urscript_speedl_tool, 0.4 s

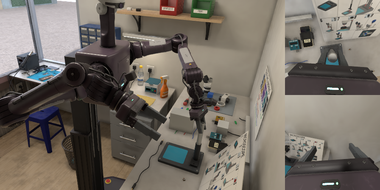R 60 377 531, 85 42 -30, -24 -19 -95, 110. L 327 673 935, 27 94 -21, -61 0 -79, 33. Base. Camera 904, 1 46 89, 100 -3 0

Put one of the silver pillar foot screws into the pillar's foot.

speedl(in_tool([0.000, 0.000, 0.000, 0.00, 0.00, 0.00]), a=5) # right
rq_move(0) # right
speedl(in_tool([-0.002, 0.001, 0.000, 0.00, 0.00, 0.00]), a=5) # left
rq_move(170) # left
set_base([0.000, 0.000, 0.000])
